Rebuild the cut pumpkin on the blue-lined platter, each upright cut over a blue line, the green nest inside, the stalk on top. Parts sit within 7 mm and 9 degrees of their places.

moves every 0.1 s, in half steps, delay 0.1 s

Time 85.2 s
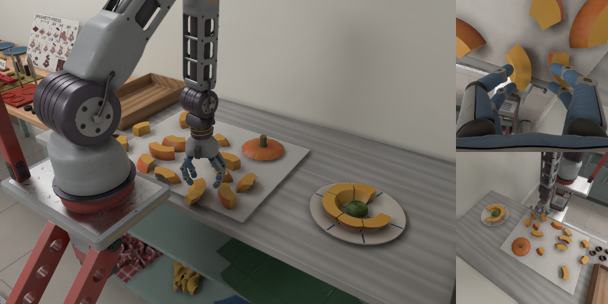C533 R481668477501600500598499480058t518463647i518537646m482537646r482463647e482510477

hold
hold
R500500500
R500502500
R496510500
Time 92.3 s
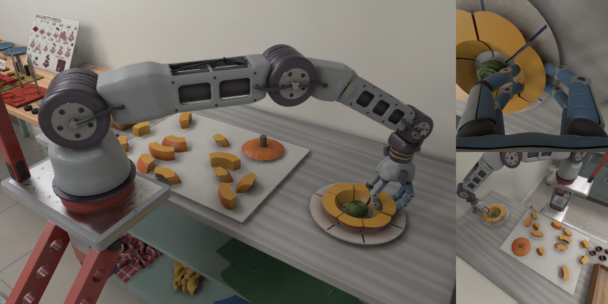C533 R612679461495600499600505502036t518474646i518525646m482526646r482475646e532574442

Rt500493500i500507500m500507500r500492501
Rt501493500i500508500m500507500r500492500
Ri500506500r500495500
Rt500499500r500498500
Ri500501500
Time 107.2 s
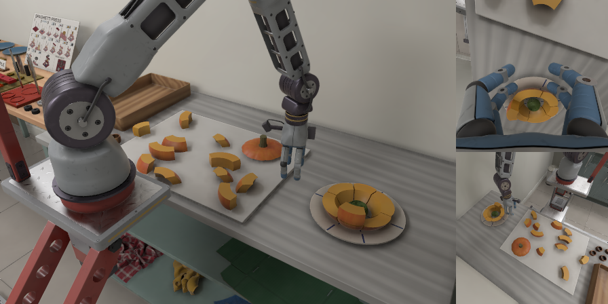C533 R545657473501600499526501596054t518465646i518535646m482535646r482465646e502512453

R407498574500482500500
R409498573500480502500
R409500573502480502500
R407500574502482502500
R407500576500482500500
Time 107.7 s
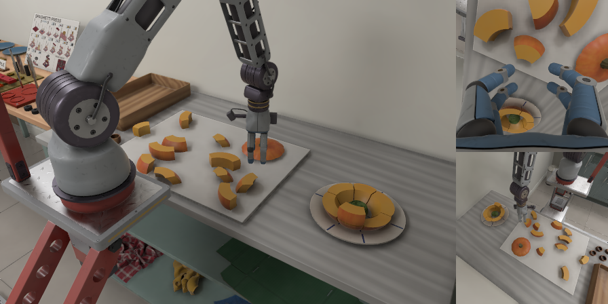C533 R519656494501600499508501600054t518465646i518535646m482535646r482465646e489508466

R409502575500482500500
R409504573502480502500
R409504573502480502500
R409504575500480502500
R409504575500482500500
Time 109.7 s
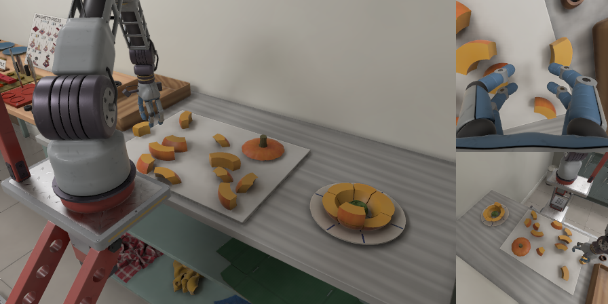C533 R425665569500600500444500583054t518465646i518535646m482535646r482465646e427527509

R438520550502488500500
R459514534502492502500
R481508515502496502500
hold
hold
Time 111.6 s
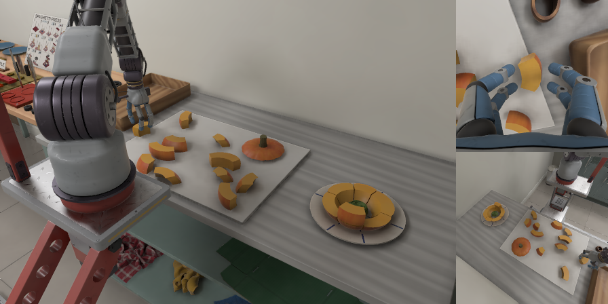C533 R413674578500600500438500578054t518465646i518535646m482535646r482465646e419541516

R500518500t500504500i500495500m500495500r500505500
Rt500504500i500495500m500495500r500505500
Rt500504500i500495500m500495500r500505500
Rt500504500i500495500m500495500r500505500
Rt500504500i500495500m500495500r500505500
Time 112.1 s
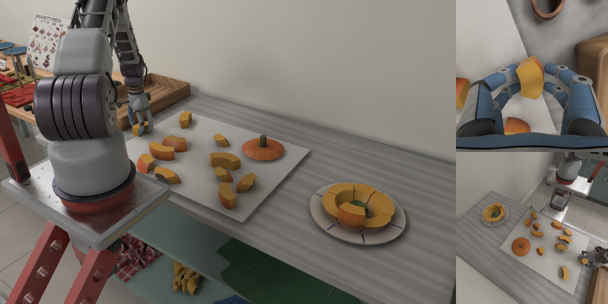C533 R413680578500600500438500578040t518471646i518527647m482528646r482472647e419545517

Rt501500500i500499500m500499500r500501500
Rt500505499i500491498m500492498r500508498
Rt500510497i500484495m500485495r500516495
Rt500514496i500479493m500480493r500521493
hold
R500496500
R500484500
R502468498
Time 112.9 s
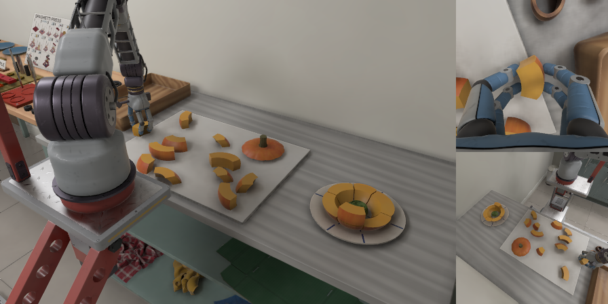C533 R413680578500600500438500578035t518474646i518524646m482524646r482475646e419544517

R506462498m500482494
R514462491
R535462481500506500500
R559460468500510500500
R582464457498514500500
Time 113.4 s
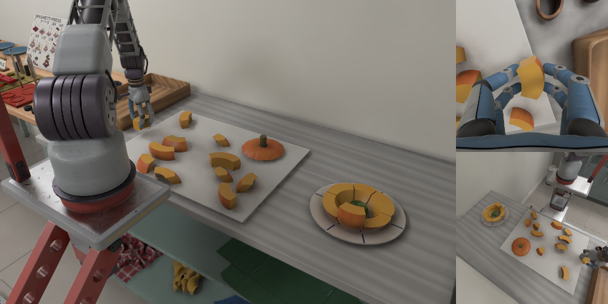C533 R416671576500600500439500579035t518474646i518524646m482524646r482475646e421536514

R592470451498518500500
R598476446500520500500
R600480444500520500500
R602484444500518500500
R602488444498518500500
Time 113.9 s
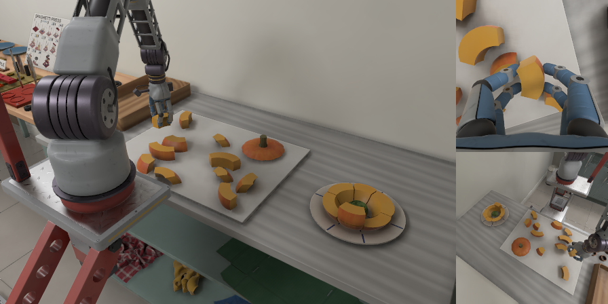C533 R439663564500600500452499588035t518474646i518524646m482524646r482475646e435524507

R600490444498518500500
R600490444500520500500
R602492444500520498500
R602494444500518498500
R602496446500518500500
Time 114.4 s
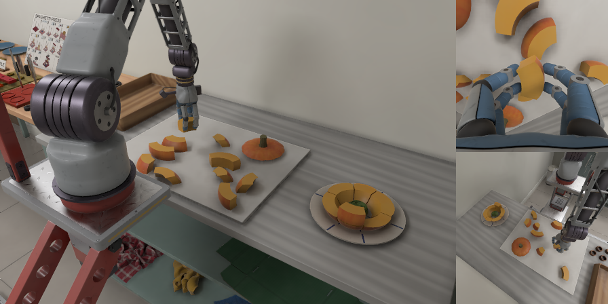C533 R466661550499600501467499594035t518474646i518524646m482524646r482475646e452518500

R600494446500518500500
R602496446500520500500
R600498444498520500500
R602498444498520500500
R600500444500518498500
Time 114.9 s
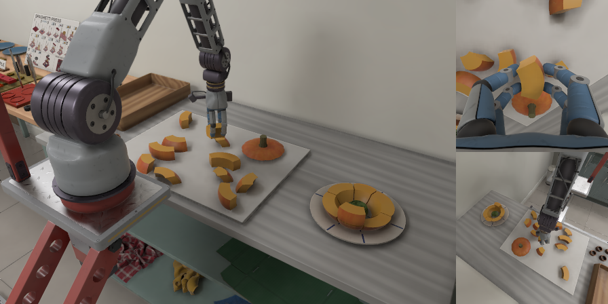C533 R492660536499600501484499599035t518474646i518524646m482524646r482475646e469516492

R602500444500518498500
R600500444500518500500
R602500446500520500500
R602502444500520500500
R602504444500520498500
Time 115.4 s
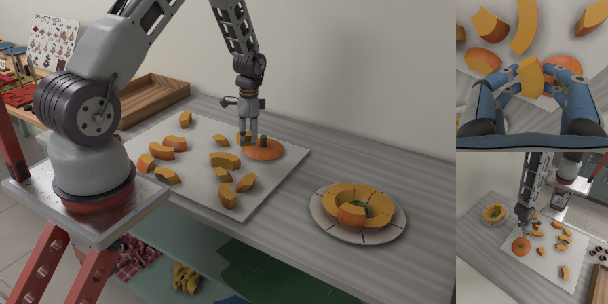C533 R518660522499600501500499600035t518474646i518524646m482524646r482475646e485517482

R602502444500518498500
R600504446500518500500
R602504446500518500500
R602506444500520500500
R600506444500520498500
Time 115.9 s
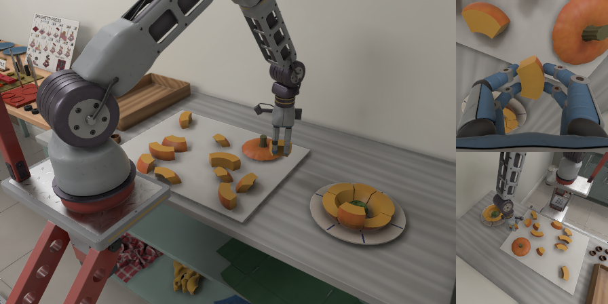C533 R544661508499600501517499599035t518474646i518524646m482524646r482475646e499522472

R600508446500520498500
R600508446500518500500
R602510444500518500500
R602510444500518498500
R600512446500520498500
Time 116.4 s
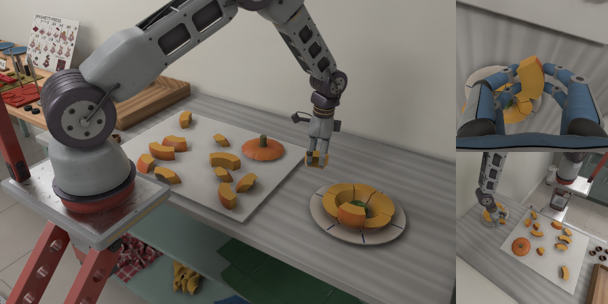C533 R570663494499600502533499594035t518474646i518524646m482524646r482475646e512532462

R600512446500520500500
R596514448500518500500
R588516453500516498500
R567514463500512498500
R545510474500508498500
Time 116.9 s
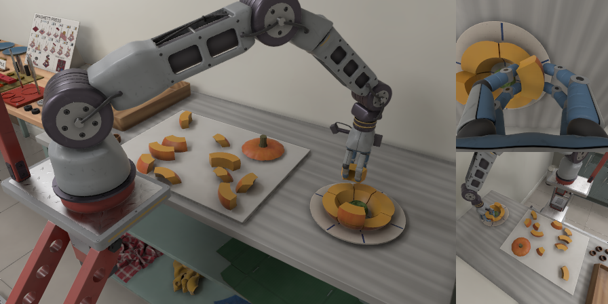C533 R595666481499600502548499588035t518474646i518524646m482524646r482475646e524548453

R524504487
hold
hold
hold
hold
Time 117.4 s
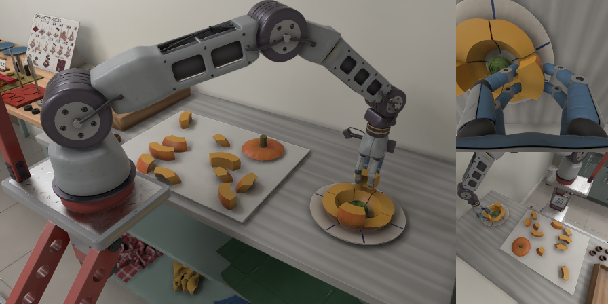C533 R601668477500600502551499586035t518474646i518524646m482524646r482475646e526553450

hold
R502512502
R504524502
R502528500
R500520500
R500510500
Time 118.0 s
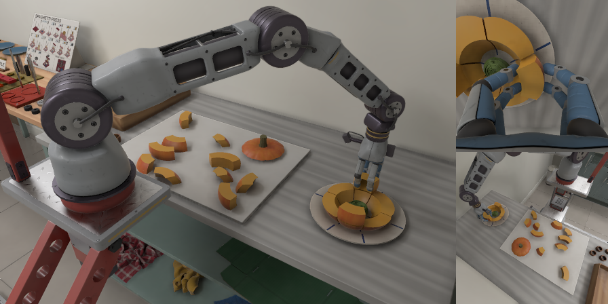C533 R602672477500600502551499586035t518474646i518524646m482524646r482475646e527557451

R500504500t500510497i500485495m500487496r500515495
Rt500503499i500495499m500495499r500505499
Rt500499500i500501500m500501500r500499500
hold
Rt500499500r500499500
Rt500499500i500501500m500501500
Rt500497500i500503500m500503500r500497500
Rt500493500i500508500m500508500r500492500
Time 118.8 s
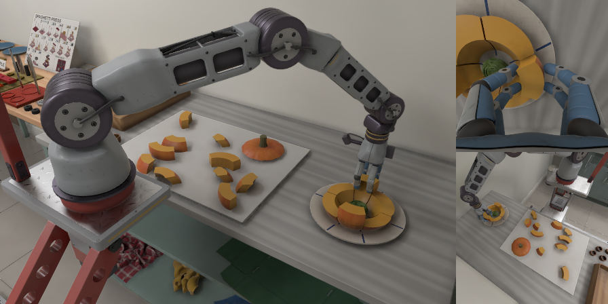C533 R602673477500600502551498586040t518472646i518527647m482527646r482473647e527557451

Rt500494500m500507500r500493500
Rt500497500
Ri500502500
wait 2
R500484500
R500466500
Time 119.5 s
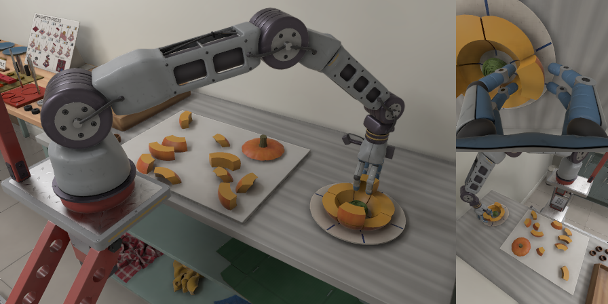C533 R602673477500600502551498586052t518466646i518534647m482534646r482466647e527557451

R498454502
R492458506t500499500i500501500m500501500r500499500
R475466521500494502500
R455474536500486502500
R432480557500476500500i500501500r500499500
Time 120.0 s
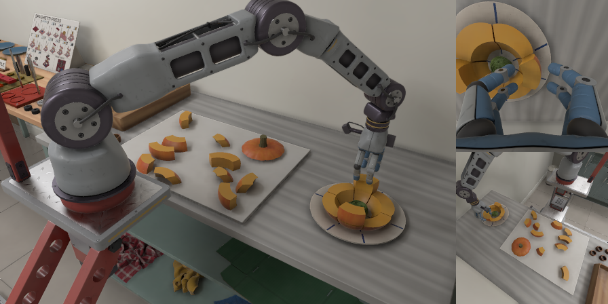C533 R600664479500600502550498586053t518465646i518535647m482534646r482466647e525549451

R418482567500470500500
R411486573500466500500
R409490573500464500500
R409492575500464500500
R409494575500464502500
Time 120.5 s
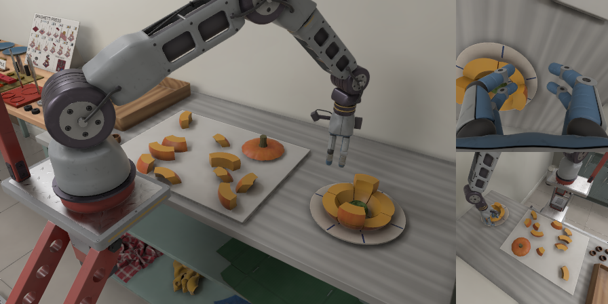C533 R579659495500600502526498597054t518465646i518535647m482535646r482465646e515536461

R409496573500464502500
R409498573500464500500
R409498573500464500500
R409500575500464500500
R409500575500464500500
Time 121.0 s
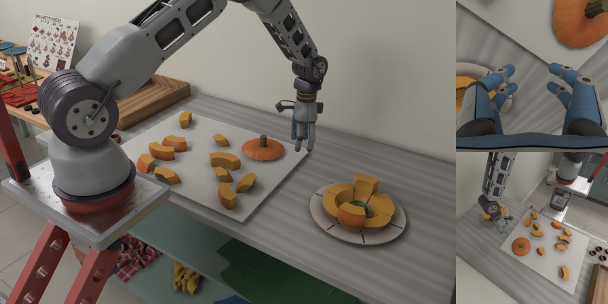C533 R556658514500600501494499600054t518465646i518535647m482535646r482465646e503528473

R409502573500464500500
R411502573500464502500
R411502573500464502500
R409502575500464500500
R409502575500464500500
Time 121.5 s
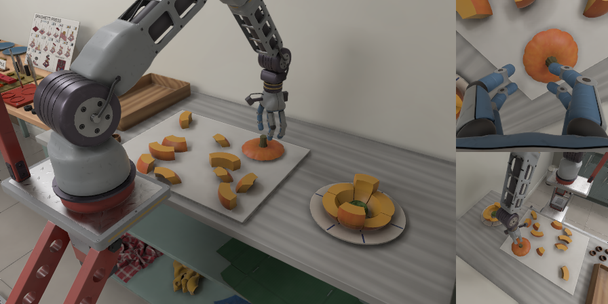C533 R532659533499600501463499593054t518465646i518535647m482535646r482465646e490526485

R409504575500466500500
R411506573500466500500
R409506573500464500500
R409508573500464502500
R409508573500464502500
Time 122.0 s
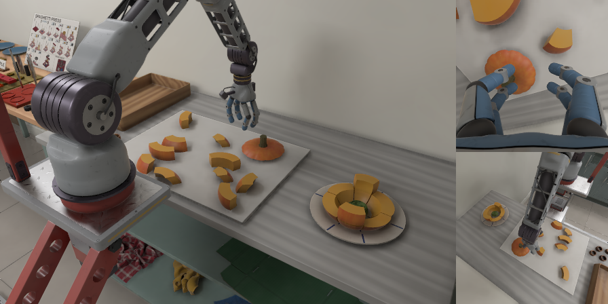C533 R509660552500600500436500577054t518465646i518535647m482535646r482465646e476527497

R411508573500464500500
R411510575502464500500
R409512573502464500500
R409512573502464500500
R409514573500464500500
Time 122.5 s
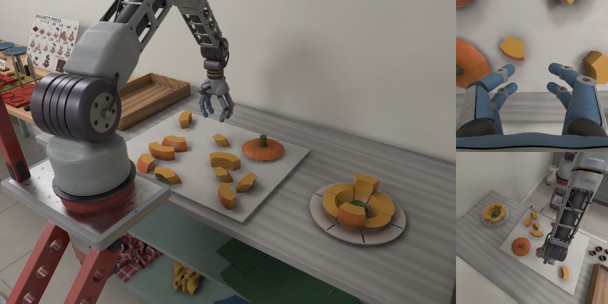C533 R488662569499600500416500555054t518465646i518535647m482535646r482465646e462534507

R411516573500466500500
R411518571500466500500
R415520569502466500500
R420522565502468500500
R440518550500476500500
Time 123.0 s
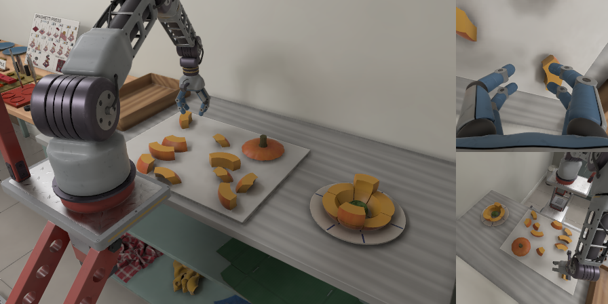C533 R462667589500600500403500523054t518465646i518535647m482535646r482465646e448546516

R459512534500484502500
R481506517
hold
hold
hold
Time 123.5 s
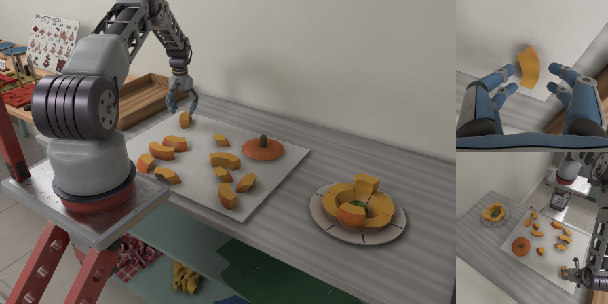C533 R453669597499600500401500511054t518465646i518535647m482535646r482465646e442554519

hold
hold
R502500500
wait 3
R500510500
R500522498
R500536498
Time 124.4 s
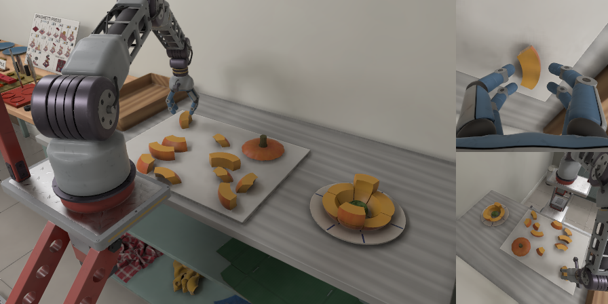C533 R453671597499600500401499511054t518465646i518535647m482535646r482465646e443554519

R500540498t500501500i500498500m500499500r500502500
R500538500t500504500i500495500m500496500r500505500
R500528502
R500518500t500505500i500495500m500496500r500505500
Rt500504500i500495500m500496500r500505500
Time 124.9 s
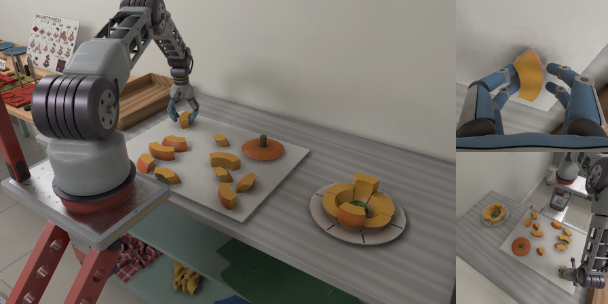C533 R453679597499600500401499511047t518468646i518531647m482532646r482469647e443560521

Rt500504500i500495500m500496500r500505500
Rt500504500i500495500m500496500r500505500
Rt500504500i500495500m500496500r500505500
Rt500499500i500500499m500496500r500501500
Rt500503499i500495498r500505498
Rt500509498i500487496m500489497r500513496
